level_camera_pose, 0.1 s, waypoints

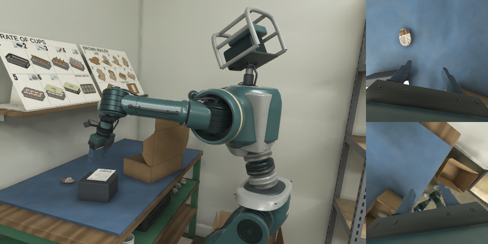R 68 350 1513, -1 100 0, 91 1 42, 60. L -358 404 1118, -28 95 12, 43 1 90, 75. Base. Camera 518, 1 19 98, 100 -6 0
R517588628499600500591501542060 L411601530472595512543501590075 B500500500

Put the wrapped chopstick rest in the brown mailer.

R517588628500600500591500542060 L403602525469594514541501591075
